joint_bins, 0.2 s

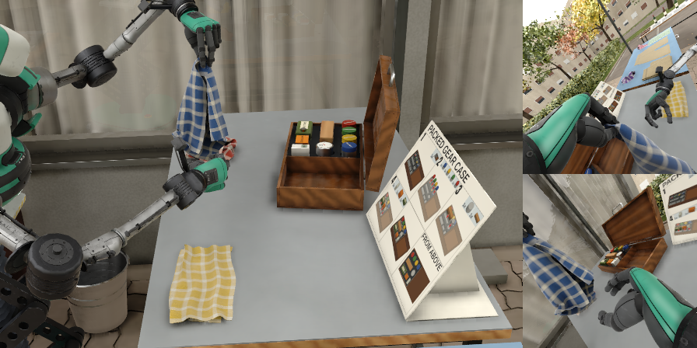R joints 66 33 -69 92 110 -22 33, 535 106 994, -29 92 -27, 95 30 1, 37, tips 15 21 125, 23 72 126, 6 72 126, -10 40 66, -22 39 59. L joints 89 56 -41 84 107 -81 -26, 552 242 1210, 18 -28 -94, -52 78 -34, 0, tips 14 -38 125, 25 -48 125, 6 -49 125, -10 -43 56, -22 -42 51. Torso joints 234. Base. Camera 621 -1340 1702, 4 89 -46, 100 -6 -3

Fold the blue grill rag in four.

124 123 134 124 135 120 118 97 128 128 128 128 128 128 128 128 128 128 128 128 128 128 128 130 122 131 116 137 115 111 2 128 128 128 128 128 128 128 128 128 128 128 128 128 128 128 128 128 128 128
